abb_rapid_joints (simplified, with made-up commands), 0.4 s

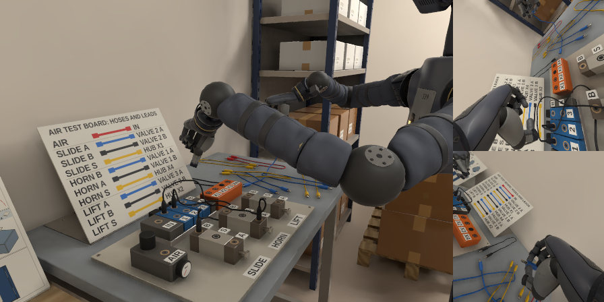R joints 64 63 -57 133 38 -75 59, 525 -219 1042, 34 1 -94, 94 11 34, 0, tips 17 36 105, 19 56 108, 7 45 63, -11 42 56, -22 41 51. L joints 67 38 -50 78 87 -63 -58, 680 177 1015, 43 -6 -90, -19 97 -15, 13, tips 17 -27 106, 18 -67 108, 7 -44 74, -10 -41 66, -22 -39 59. Torso joints 676. Base. Camera 449 938 1251, 18 -95 -25, -98 -19 0
T_ROB_R: MoveAbsJ [63.7,63.3,-57.0,132.8,38.5,-75.2,59.1], v10, fine, tool0;
T_ROB_R: g_MoveTo 0.0;
T_ROB_R: Set_thumb [16.8,36.0,105.1];
T_ROB_R: Set_index [18.7,55.7,108.0];
T_ROB_R: Set_middle [6.5,44.7,63.0];
T_ROB_R: Set_ring [-10.5,42.3,56.2];
T_ROB_R: Set_little [-21.9,41.4,51.3];
T_ROB_L: MoveAbsJ [67.1,38.2,-49.5,77.5,87.4,-63.4,-58.0], v10, fine, tool0;
T_ROB_L: g_MoveTo 13.1;
T_ROB_L: Set_thumb [17.3,-27.1,106.4];
T_ROB_L: Set_index [17.5,-66.7,107.5];
T_ROB_L: Set_middle [6.6,-43.6,74.3];
T_ROB_L: Set_ring [-10.2,-40.5,65.9];
T_ROB_L: Set_little [-21.8,-39.0,59.3];
Set_torso [676.1];
Set_base [0.0,0.0,0.0];

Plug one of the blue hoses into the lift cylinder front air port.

T_ROB_R: MoveAbsJ [60.4,83.8,-51.6,133.8,47.3,-50.4,48.8], v300, fine, tool0;
T_ROB_R: Set_thumb [20.1,55.8,93.0];
T_ROB_R: Set_index [23.1,35.8,94.2];
T_ROB_R: Set_middle [6.6,44.8,62.9];
T_ROB_R: Set_ring [-10.3,42.2,56.3];
T_ROB_R: Set_little [-21.3,40.5,51.5];
T_ROB_L: MoveAbsJ [65.0,38.7,-43.7,75.2,104.7,-71.9,-74.6], v150, fine, tool0;
T_ROB_L: g_MoveTo 13.3;
T_ROB_L: Set_thumb [17.3,-26.9,106.4];
T_ROB_L: Set_index [17.5,-66.4,107.5];
T_ROB_L: Set_middle [6.6,-43.1,74.0];
T_ROB_L: Set_little [-21.5,-39.0,59.4];
